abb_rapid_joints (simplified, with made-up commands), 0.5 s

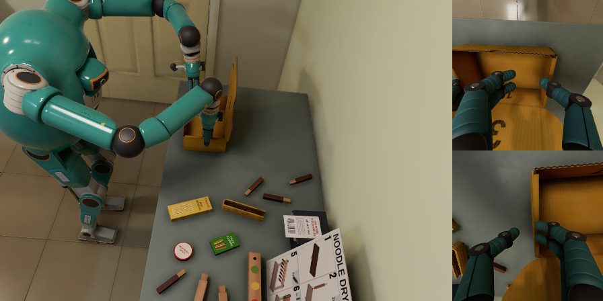R joints 83 40 -54 75 77 -99 -41, 557 -139 944, 1 0 -100, 0 100 0, 25, tips 0 -22 145, 12 20 145, -12 19 146. L joints 86 42 -59 96 79 -93 -21, 500 61 976, 14 -9 -99, 2 100 -8, 38, tips 0 28 145, 12 -27 146, -12 -27 146. Torso joints 474. Base. Camera 556 -1010 1956, 5 63 -77, 99 3 10
T_ROB_R: MoveAbsJ [82.7,39.9,-54.4,74.8,77.2,-99.1,-41.2], v10, fine, tool0;
T_ROB_R: g_MoveTo 24.6;
T_ROB_R: Set_thumb [0.0,-22.2,145.4];
T_ROB_R: Set_index [11.5,19.8,145.3];
T_ROB_R: Set_middle [-11.5,19.2,145.6];
T_ROB_L: MoveAbsJ [86.2,42.0,-58.6,95.9,79.3,-92.9,-21.3], v10, fine, tool0;
T_ROB_L: g_MoveTo 38.3;
T_ROB_L: Set_thumb [0.0,28.2,145.0];
T_ROB_L: Set_index [11.5,-27.1,146.3];
T_ROB_L: Set_middle [-11.5,-27.2,146.3];
Set_torso [473.6];
Set_base [0.0,0.0,0.0];

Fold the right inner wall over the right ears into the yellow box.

T_ROB_R: MoveAbsJ [82.1,39.8,-54.8,74.9,76.7,-98.7,-41.2], v20, fine, tool0;
T_ROB_R: g_MoveTo 27.8;
T_ROB_R: Set_thumb [0.0,-21.6,145.5];
T_ROB_R: Set_index [11.5,21.4,147.0];
T_ROB_R: Set_middle [-11.5,23.2,147.9];
T_ROB_L: MoveAbsJ [86.4,41.9,-58.6,95.7,79.3,-93.0,-21.4], v10, fine, tool0;
T_ROB_L: g_MoveTo 38.5;
T_ROB_L: Set_thumb [0.0,28.3,145.0];
T_ROB_L: Set_index [11.5,-27.4,146.1];
T_ROB_L: Set_middle [-11.5,-27.4,146.2];
Set_torso [472.7];
Set_base [0.0,0.1,0.0];
